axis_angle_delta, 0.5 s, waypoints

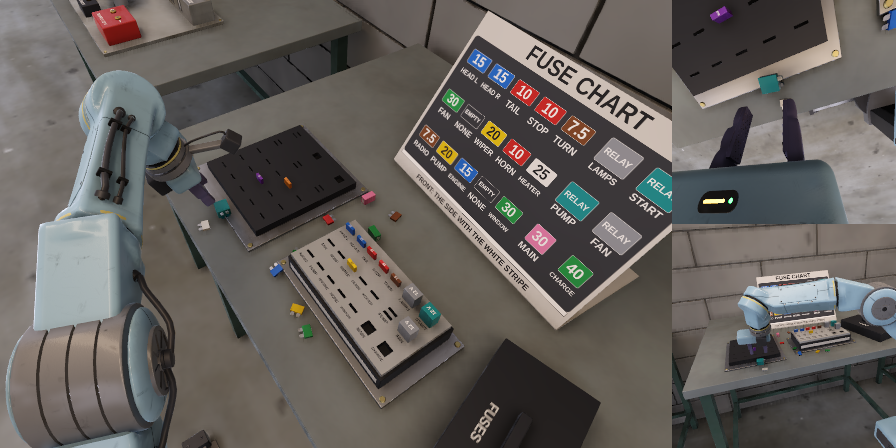R 355 570 70, 33 -5 -94, -15 -99 0, 38. Base. Camera 253 67 585, 37 51 -78, 82 -57 2

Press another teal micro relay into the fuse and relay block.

position: 1.4 -0.1 -3.4; rotation: 0.92 -0.33 -0.23 2.1
base: 0.0 0.0 0.0
